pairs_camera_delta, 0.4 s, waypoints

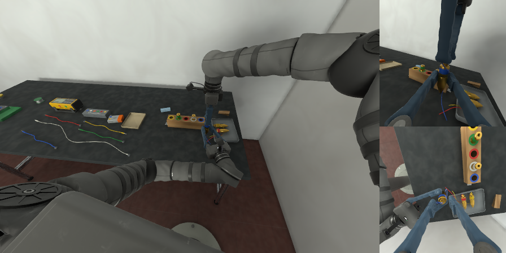R 89 -37 617, 0 69 72, 10 -72 69, 34. L 90 12 657, -26 -69 67, 97 -18 18, 24. Camera 628, 0 -70 -72

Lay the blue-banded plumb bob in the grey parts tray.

R: position x=+81 y=+8 z=-43 rotation rx=-0.1 ry=+0.0 rz=+0.0 grip=+73 | L: position x=+11 y=+1 z=+8 rotation rx=-4.4 ry=+7.7 rz=-1.0 grip=-23
